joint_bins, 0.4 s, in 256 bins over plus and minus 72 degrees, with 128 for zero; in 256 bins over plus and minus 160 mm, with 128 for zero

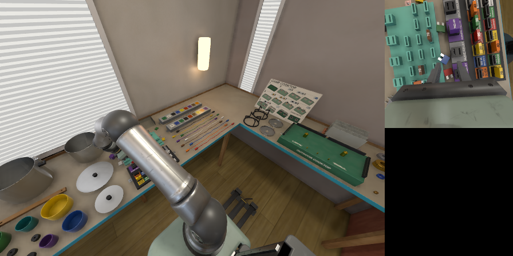R joints -13 52 5 84 -32 60 131, 605 73 78, -5 -43 -90, -100 7 2, 39. Torso joints 537. Base. Camera -4 97 773, 56 -47 -68, -65 -76 0

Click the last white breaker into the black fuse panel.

108 162 120 70 126 169 131 91 128 128 128 128
